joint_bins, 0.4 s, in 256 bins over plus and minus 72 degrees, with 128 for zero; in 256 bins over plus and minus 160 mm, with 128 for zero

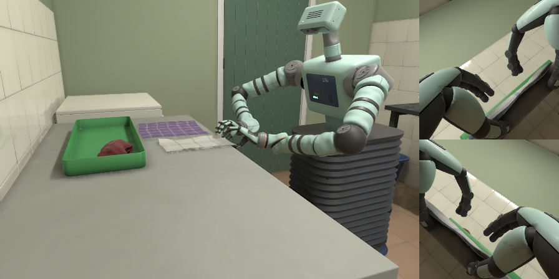R joints 68 52 -86 112 -34 -74 140, 576 -53 8, 79 37 -48, 44 20 88, 44, tips 13 10 105, 18 66 106, 3 67 106. L joints 62 45 -77 109 -35 -68 130, 579 24 8, 79 -37 -48, -44 20 -88, 43, tips 13 -12 104, 17 -67 105, 4 -67 105. Torso joints 136. Base. Camera 1020 1092 346, -31 -91 -28, -95 32 0

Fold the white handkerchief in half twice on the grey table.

128 128 128 128 128 128 128 98 128 130 128 128 123 128 128 123 128 128 128 128 128 128 128 128 95 128 124 128 128 133 128 128 132 128 128 128 128 128
